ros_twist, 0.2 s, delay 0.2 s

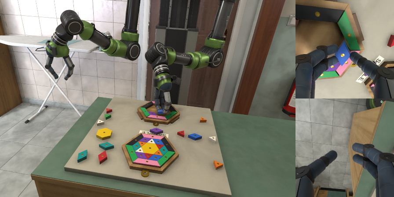R 395 -478 978, 0 0 -100, -23 97 0, 27, tips 0 -23 145, 12 22 147, -12 22 147. L 432 -17 892, 17 10 -98, 85 48 19, 20, tips 0 18 145, 12 -20 147, -12 -19 146. Base. Camera 1164 6 1307, -89 -11 -45, -15 99 5

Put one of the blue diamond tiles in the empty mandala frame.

right_twist: {linear: {x: 0.000, y: 0.000, z: 0.000}, angular: {x: 0.00, y: 0.00, z: 0.00}}
right_gripper: {position: 0.027}
right_thumb: {thumb_x: 0.000, thumb_y: 0.000, thumb_z: 0.000}
right_index: {index_x: 0.000, index_y: 0.000, index_z: 0.000}
right_middle: {middle_x: 0.000, middle_y: 0.000, middle_z: 0.000}
left_twist: {linear: {x: 0.000, y: 0.000, z: 0.000}, angular: {x: 0.00, y: 0.00, z: 0.00}}
left_gripper: {position: 0.005}
left_thumb: {thumb_x: 0.000, thumb_y: 0.000, thumb_z: 0.000}
left_index: {index_x: 0.000, index_y: 0.000, index_z: 0.000}
left_middle: {middle_x: 0.000, middle_y: 0.000, middle_z: 0.000}
cmd_vel: {linear: {x: 0.000, y: 0.000}, angular: {z: 0.00}}
